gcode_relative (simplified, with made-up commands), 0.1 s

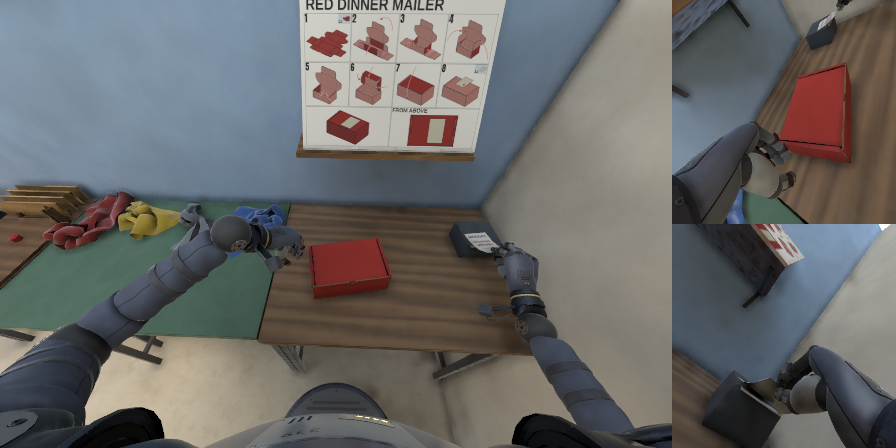R 513 -476 984, 85 -16 -50, 50 0 86, 0, tips 15 43 124, 22 53 126, 4 55 126, -12 45 120, -28 49 109. L 469 128 1009, 0 0 -100, -75 66 0, 16, tips 15 -32 125, 21 -62 125, 4 -62 125, -13 -62 122, -28 -65 109. Base. Head 1 49. Camera 128 1 1545, 66 1 -75, 1 -100 0

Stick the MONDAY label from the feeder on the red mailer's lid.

T1 G91 G1 X-4.1 Y1.0 Z17.2
T2 G91 G1 X0.0 Y0.0 Z0.0 A0.0 B0.0 C0.0 S15.7
